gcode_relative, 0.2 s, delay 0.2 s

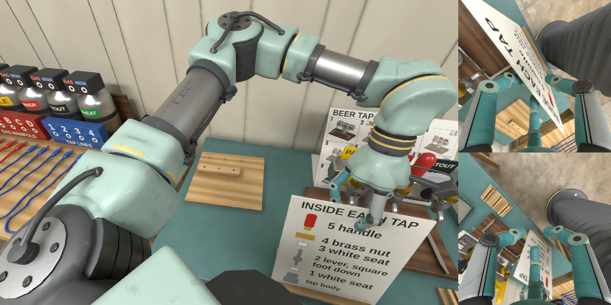R 396 -260 370, 0 0 -100, -79 62 0, 35, tips 0 -25 147, 22 13 147, -22 13 146. L 433 50 288, -18 -11 -98, -83 -51 21, 40, tips 0 28 146, 24 -14 146, -24 -14 146. Base. Head 45 42. Camera 85 58 670, 52 53 -67, 71 -71 0

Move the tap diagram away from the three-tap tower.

T2 G91 G1 X0.0 Y0.0 Z0.0 A0.0 B0.0 C0.0 S28.0
T2 M100 (thumb) 0.0 -3.6 0.0
T2 M100 (index) -3.2 1.7 0.0
T2 M100 (middle) 1.0 1.2 0.0
